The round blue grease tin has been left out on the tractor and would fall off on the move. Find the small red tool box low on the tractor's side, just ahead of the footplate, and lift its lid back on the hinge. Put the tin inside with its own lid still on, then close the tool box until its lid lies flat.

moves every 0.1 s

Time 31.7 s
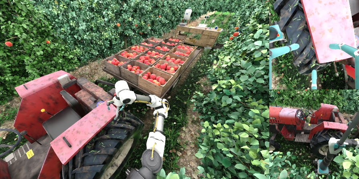C544 R461673359471596501487495599098t500445700i547528699m452528700e554659364 E448544

hold
hold
hold
hold
hold
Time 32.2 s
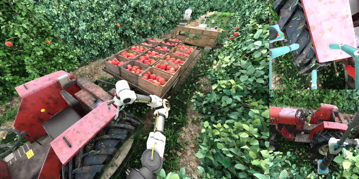C544 R461674360471596501487495599098t500445700i547528699m452528700e555659364 E448544

R490500508500501499500
R478501519500503498500e478500507
R463503531500505496500
R453504539500506495500
R449504543501507494500
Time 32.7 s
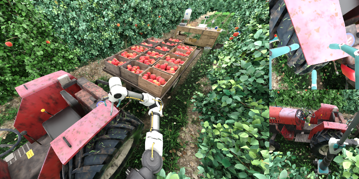C544 R449675371476597501492497600098t500445700i547528699m452528700e542659367 E448544

R448504545501507495500
R448504545502507495500
R449505545501507495500
R448505546502507495500
R448505546502507495500
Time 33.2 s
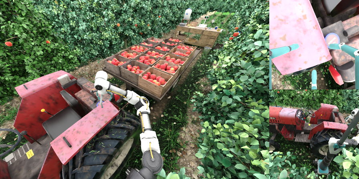C544 R430678390483599503501497600098t500445700i547528699m452528700e514658369 E448544

R449507546502507494500
R451511544501507494500
R457523538501506494500
R465535531500505494500
R476545521500503495500
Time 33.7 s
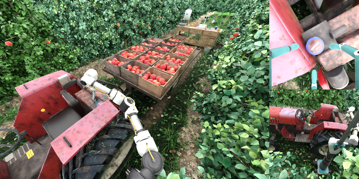C544 R410687409494600503511498599098t500445700i548528699m452528700e487652361 E448544

R486550513499502496500
R494545506499501497500
R499535501499500498500
R501520499
Re507482502
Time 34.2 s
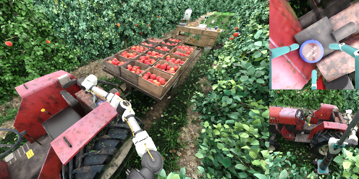C544 R407704412498600501511499599098t500445700i548528699m452528700e480658358 E448544

Re507478502
Re506476501
R500499497
Re506476502
Re506476502
Re506476501
R502498497
Re508476503
Re508476502
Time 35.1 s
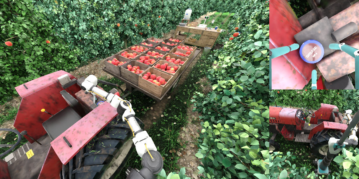C544 R407704411498600501511499599098t500445700i548528699m452528700e481659359 E448544

Re506475501
Re506476502
Re506476502
Re506476502
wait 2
R503508496498500497500
R506519495497500495500
R505527495497500495500
R503528496498500497500
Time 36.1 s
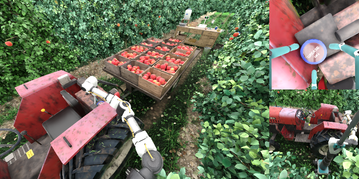C544 R409709411503600498511501599098t500445700i548528699m452528700e479661358 E448544

R502524497
R502520497
R501512498
hold
hold
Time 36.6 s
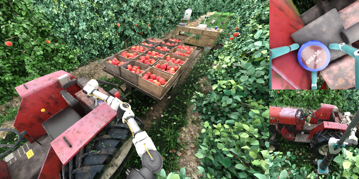C544 R409717410504600497511502599098t500445700i548528699m452528700e479665358 E448544

Rt500503500i497498500m502499500
R501499497t500508500i492495500m507496500
Rt500512500i489494500m510494500
Rt500512500i489494500m510494500
Rt500499500i491495500m510494500
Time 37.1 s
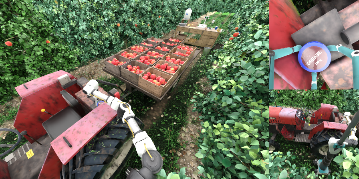C544 R409718410504600497511502599078t500455700i539524699m462522700e480665358 E448544

Rt500504499i494495499m505497499
Rt500513498i484488497m514492497
Rt500524496i475485494m523489494
Ri474484494m524488495
Ri474483494
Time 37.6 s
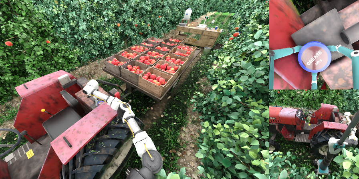C544 R409717410503600497511502599073t500457699i538523699m464521699e480665358 E448544

Rt500519497i474481493
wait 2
R501488498
R501477497
R501462497501500501500
R501451496502500502500
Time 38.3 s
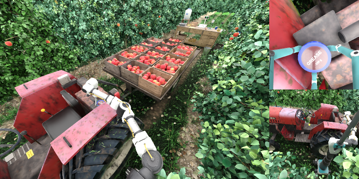C544 R409713410503600497511502599073t500457699i538522699m465521699e479662357 E448544

R501443497503500503500
R502439496503500504500
R505438494503499504500e509462501
R510440489503497504500e524461506
R522451480503493505500e545472517
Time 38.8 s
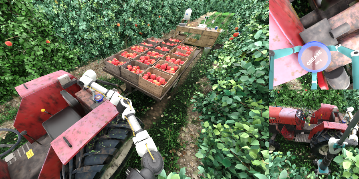C544 R410687409498600502510498599073t500457698i538522699m465521699e483649359 E448544

R533464470503488506500e566486522
R543478462502484506500e581490522
R549486457502481505500e586488516
R551491453502480505500e583488510
R551493451502480505500e576497505
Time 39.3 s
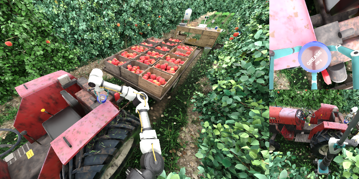C544 R426677395489599506488493599073t500457698i538522699m465521699e515643367 E448544

R550493451501480505500i474480493m523488495e570506501
R549492452501480505500e564511498
R549491453501479505500e563510494
R550490454502479505500i475481493
R549491455502480505500
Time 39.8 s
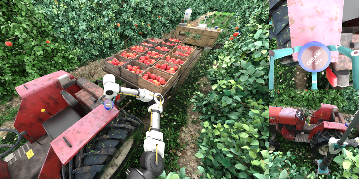C544 R447674376479598504460487591073t500457698i538522699m465521699e543645366 E448544

R546491457502481505500
R538492464501484504500
R528494473501488503500
R517496483500493502500
hold
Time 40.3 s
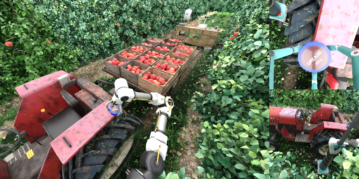C544 R461672362472596502443482580073t500457698i539522699m465521699e559649362 E448544

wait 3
R500498498
hold
R500498499t501519497i474482493m521487495
hold
hold
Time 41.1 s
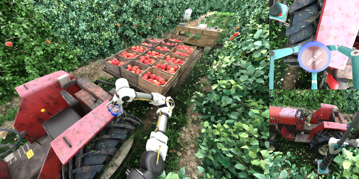C544 R462671362472596501442482580073t500457698i538522699m465521699e559649361 E448544

hold
R500498498 B500501500
B500507500
B500516501
Rt501519498i473482493 B501526501
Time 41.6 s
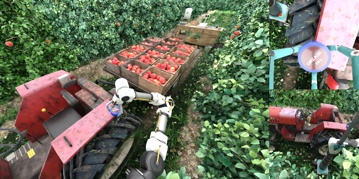C545 R460672360472596501442483580073t500457698i538522699m465521699e558649360 E448544

B501535501
B501544501
B500551502
Rt501519497i473481492m521489495 B501556502
B501561502
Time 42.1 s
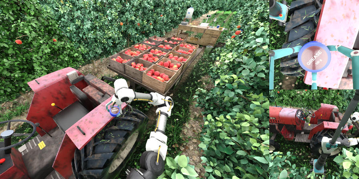C545 R460671360472596501442482580073t500456699i538522699m465521699e558648363 E448544

B501565502
Rt501519497i474482493m521489496 B501568503
B501570503
B501571503
B501570502
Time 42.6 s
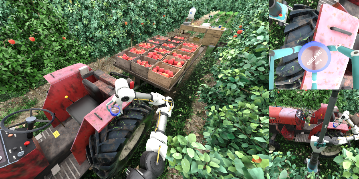C545 R461671361472596501442482580073t500457699i538522699m465521699e558649361 E448544

B501567502
B501563502
B501558502
B501552502
B500545502
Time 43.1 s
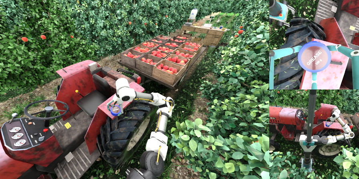C544 R462671363472596501442482580073t500457699i538522699m465521699e561649363 E448544

B500537502
Rt501519497m520489496 B500528501
B501519501
B500510500
B501505501
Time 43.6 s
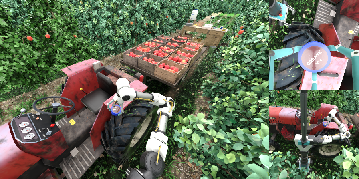C544 R463672364472596501442482580073t500457699i538522699m465521699e562650364 E448544

B504506504
B508513508
B511521512
B515528516
B518534520
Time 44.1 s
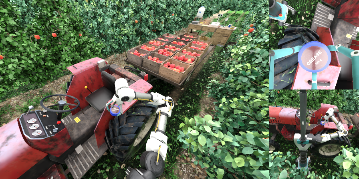C545 R460672360472596501442482580073t500457699i538522699m465521699e556648359 E448544

B521540523
B524544526
B527548529
B528552532
B530556534
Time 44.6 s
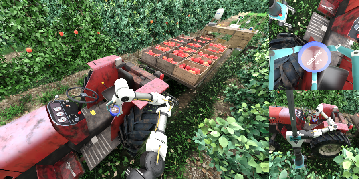C545 R460671360472596501442482580073t500457699i538522699m465521699e562648361 E448544

B532560536
B533562537
B533564538
B534565539
B534565539
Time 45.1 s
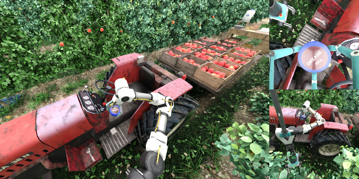C545 R461671361472596501442482580073t500457699i538522699m465521699e563648361 E448544

B533564538
B533562537
B532560536
Rt501519497i474481492m519490496 B530557534
B528554532
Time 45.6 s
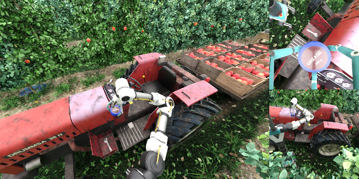C544 R462671362472596501442482580073t500457699i538522699m465521699e564649362 E448544

B527549530
B524545527
B521539524
B518534520
B515527517
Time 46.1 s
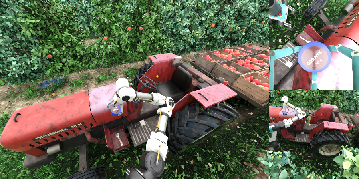C544 R463671363472596501442482580073t500457699i538522699m465521699e563649363 E448544

B512521513
B508514509
B504508504
hold
hold
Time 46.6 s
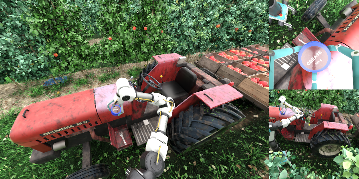C544 R463671363472596501442482580073t500457699i538522699m465521699e562649363 E448544

hold
hold
hold
hold
hold
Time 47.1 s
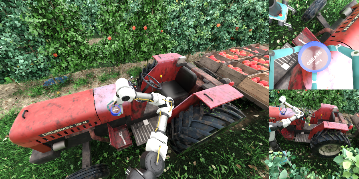C544 R462672362472596501442482580073t500457699i538522699m465521699e559649361 E448544

hold
hold
hold
R500512498501496499500
R499528498501492499500
R498547499502488498500
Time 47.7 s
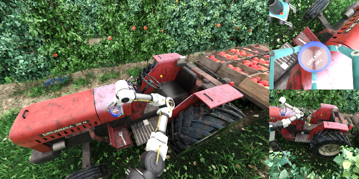C544 R461677362473596500438482576073t500457699i538522699m465521699e560650361 E448544

R497557499502485498500
R496564499502483497500
R496567498502482497500
R496568498503482497500
R497568498503482497500
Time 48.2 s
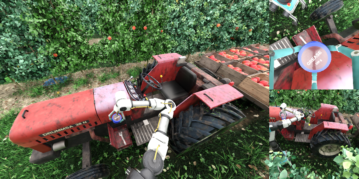C544 R460703362477597497421483560073t500457699i538522699m465521699e564657360 E448544

R497567499503483497500
R497567499503483497500
R496567499503482497500
R496568498503482497500e494509504
R496568498503482497500e490511504
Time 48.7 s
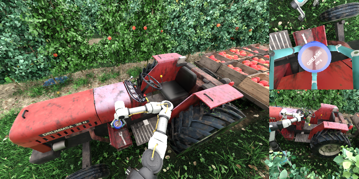C544 R459736362484599496407486534073t500457699i538522699m465521699e562662361 E448544

R496567498503483498500
R496567498503482497500
R497568498503482497500
R496568499503482497500
R496568498502483497500
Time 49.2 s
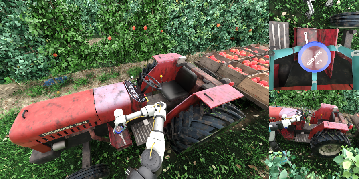C544 R457763362489599496401490510073t500457699i538522699m465521699e554670364 E448544

R496567498503483498500e475520505
R497567498503482498500e474522504
R497567499503482498500t501518498i474480493m519491497
R497568498503482497500
R496567498503483497500
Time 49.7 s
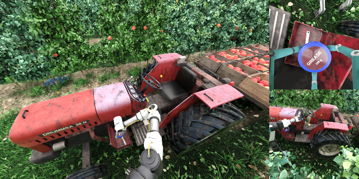C544 R456796362495600497402495481073t500457699i538522699m465521699e543680365 E448544

R496567498503484497500
R495566498502487498500e467530496
R495564497502490499500
R493562497502494500500
R493560496501497500500
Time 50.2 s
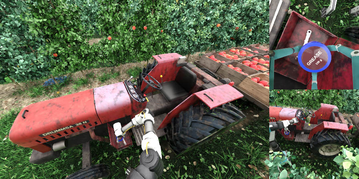C544 R454825362498600499406498465073t500457699i538522699m465522699e529694363 E448544

R494559496
R495556496
R497553497
R499550498e476530482
R500546499e477528482
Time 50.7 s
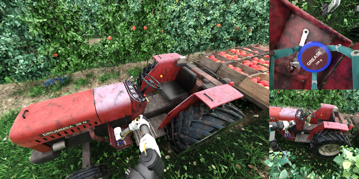C544 R452850361498600499407498464073t500457699i538522699m465522699e518709356 E448544

R500541499e479526482
R500531499
R501521499t501518497i474482492m519490496
R500513500
R500510499
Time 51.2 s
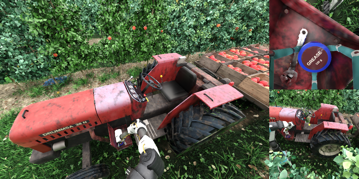C544 R452861361498600499407498464073t500457699i538522699m465522699e511717350 E448544

R500506499501500500500
hold
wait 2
Rt501513498i480486495m515492497
Rt500504499i493495499m505497499
R501498499t500499500i501500500m499500500
